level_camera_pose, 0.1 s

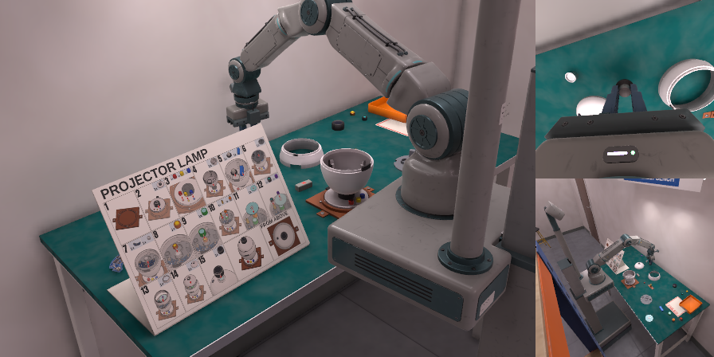R -88 712 1512, 0 100 0, 86 0 50, 20. Base. Camera 790, -2 48 88, 100 5 0
R478678628500600500586500550020 B500500500

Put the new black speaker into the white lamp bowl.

R489670618500600500591500541000
